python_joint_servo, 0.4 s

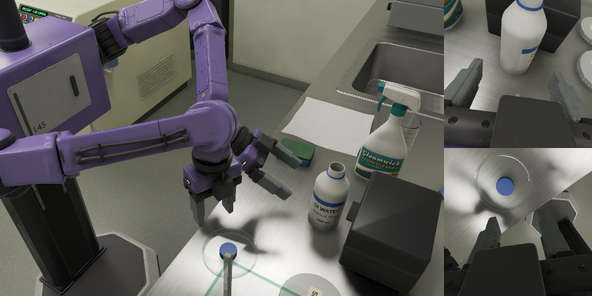R joints 106 11 79 61 72 111 -139, 594 -46 139, 0 0 -100, -48 -88 0, 54. L joints 122 22 44 99 -117 -64 128, 678 144 111, 85 15 -50, 17 -99 0, 94. Torso joints 752. Camera 851 -455 708, -38 66 -65, 86 50 0
right.servo_j([1.854, 0.199, 1.373, 1.063, 1.250, 1.934, -2.426])
right.gripper.move(0.054)
left.servo_j([2.123, 0.390, 0.770, 1.721, -2.049, -1.121, 2.239])
left.gripper.move(0.094)
torso.move(0.752)

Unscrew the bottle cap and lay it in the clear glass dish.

right.servo_j([1.897, 0.222, 1.375, 1.101, 1.260, 1.974, -2.431])
left.servo_j([2.226, 0.425, 0.792, 1.837, -1.958, -1.190, 2.237])
